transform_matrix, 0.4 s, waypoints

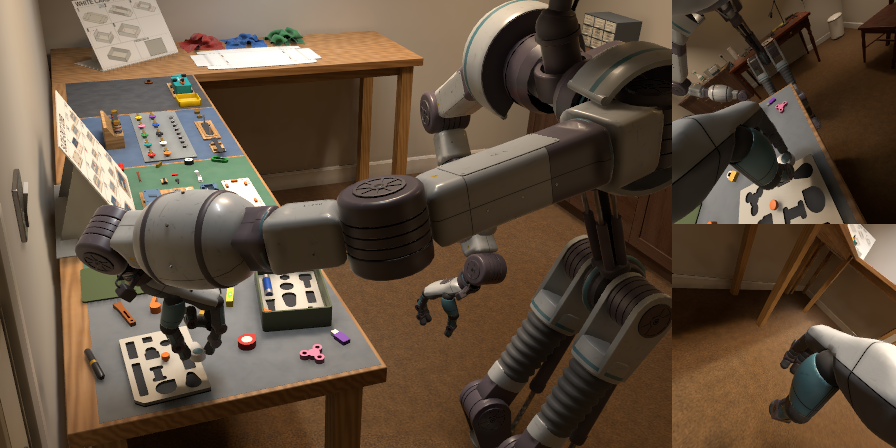R 74 -415 515, 0 -1 -100, 50 -86 1, 60, tips 21 18 153, 30 98 155, 6 98 154. L 755 91 918, 0 -1 -100, 98 17 0, 9, tips 21 -38 153, 23 -79 155, 9 -56 79. Base. Camera 806 1131 1676, -24 -86 -45, -97 26 2
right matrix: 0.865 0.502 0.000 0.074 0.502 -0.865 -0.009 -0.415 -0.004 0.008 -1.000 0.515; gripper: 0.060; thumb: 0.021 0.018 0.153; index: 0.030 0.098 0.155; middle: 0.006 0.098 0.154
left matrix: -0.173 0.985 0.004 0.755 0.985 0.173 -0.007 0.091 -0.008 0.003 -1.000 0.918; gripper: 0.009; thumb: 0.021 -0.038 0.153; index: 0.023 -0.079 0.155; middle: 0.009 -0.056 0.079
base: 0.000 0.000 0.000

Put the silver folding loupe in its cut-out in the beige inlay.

right matrix: 0.865 0.502 0.001 0.074 0.502 -0.865 -0.010 -0.415 -0.004 0.009 -1.000 0.515; thumb: 0.022 0.018 0.153
left matrix: -0.139 0.990 0.012 0.760 0.990 0.139 0.009 0.104 0.007 0.013 -1.000 0.904; gripper: 0.000; thumb: 0.022 -0.047 0.150; index: 0.025 -0.070 0.153
